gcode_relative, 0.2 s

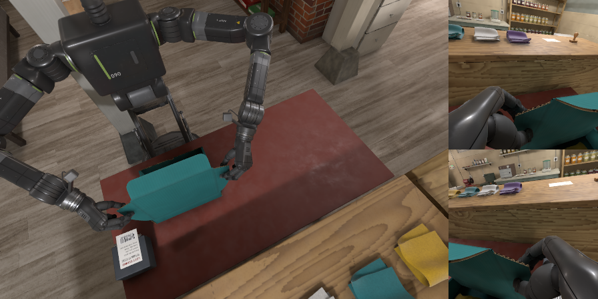R 557 -155 218, 2 71 -71, 100 -3 0, 6, tips 15 34 124, 23 56 126, 6 55 125, -10 40 66, -21 39 60. L 565 175 218, -2 -71 -71, -100 2 0, 6, tips 15 -35 124, 23 -55 126, 6 -56 125, -10 -40 66, -22 -40 59. Base. Camera 853 83 932, -45 16 -88, 42 91 -5

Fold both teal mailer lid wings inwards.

T1 G91 G1 X0.0 Y0.0 Z0.0 A0.0 B0.0 C0.0 S0.0
T1 M100 (thumb) 0.1 2.3 0.0
T1 M100 (index) 0.1 -2.9 0.1
T1 M100 (middle) 0.0 -3.0 0.1
T2 G91 G1 X0.0 Y0.0 Z0.0 A0.0 B0.0 C0.0 S0.3
T2 M100 (thumb) 0.3 -3.4 0.0
T2 M100 (index) 0.1 2.5 0.2
T2 M100 (middle) 0.0 2.9 0.1
